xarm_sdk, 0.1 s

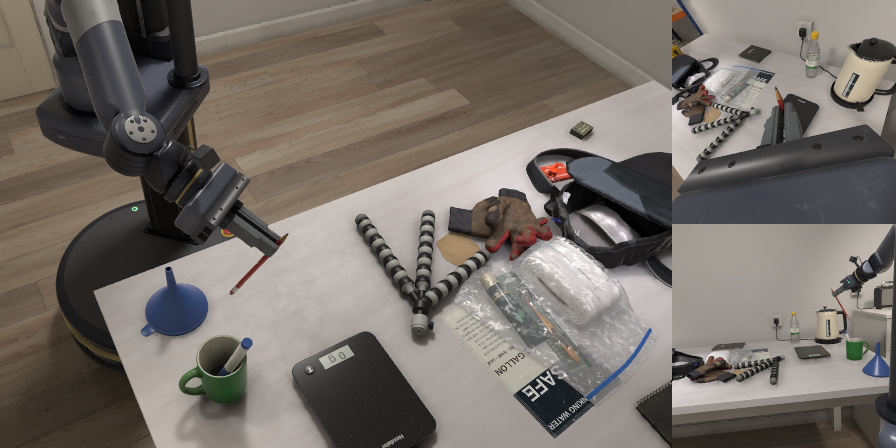R 495 537 325, 11 87 -48, 99 -6 12, 6. Camera 1011 715 964, -67 -11 -74, -24 97 7
arm.set_servo_cartesian([495.0, 537.1, 325.5, 165.6, -60.4, 99.3])
arm.set_gripper_position(45)

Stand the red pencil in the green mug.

arm.set_servo_cartesian([532.7, 526.9, 315.4, 167.3, -66.1, 94.3])
arm.set_gripper_position(0)
